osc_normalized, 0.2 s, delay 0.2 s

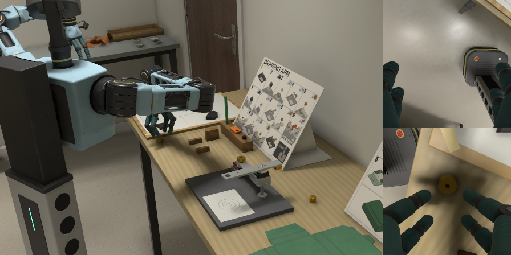R 409 -30 50, -2 -9 -100, 99 -14 0, 37, tips 19 -26 131, 19 26 131, -19 26 131, -19 -26 131. L 406 429 289, 0 0 -100, 0 -100 0, 112, tips 19 66 131, 19 -66 131, -19 -66 131, -19 66 131. Base. Camera -816 -1293 830, 68 61 -40, 64 -76 -8

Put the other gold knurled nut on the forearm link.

[0.007, -0.004, -0.064, 0.000, 0.000, 0.000, 0.34, 0.000, 0.000, 0.000, 0.000, 0.000, 0.000, 0.000, 0.000, 0.000, 0.000, 0.000, 0.000, 0.000, 0.000, 0.000, 0.000, 0.000, 0.000, -1.00, 0.000, 0.000, 0.000, 0.000, 0.000, 0.000, 0.000, 0.000, 0.000, 0.000, 0.000, 0.000, 0.000, 0.000, 0.000]
